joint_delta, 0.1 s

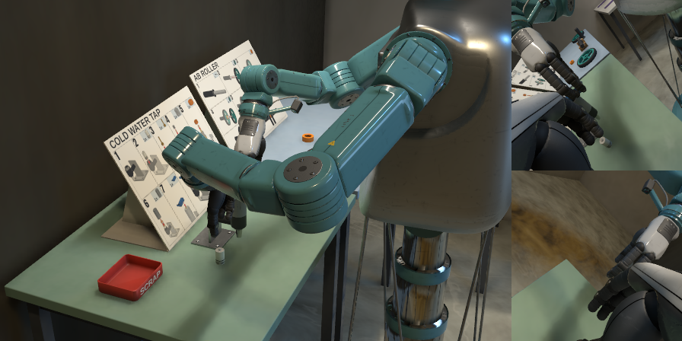R joints 50 -2 -61 86 58 -76 -23, 364 140 221, 0 0 -100, -5 100 0, 37, tips 15 21 124, 21 73 126, 4 73 125. L joints 32 69 -41 105 103 -68 -64, 365 300 209, 0 0 -100, -8 100 0, 51, tips 15 -14 124, 21 -80 125, 4 -80 125. Torso joints 479. Base. Camera -136 1334 886, 34 -83 -44, -93 -38 -1

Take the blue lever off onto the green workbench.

R500499498504496499505501t500500500i500500500m500500500 L495507502505504506497501t500500500i500499500m500500500 B531476471
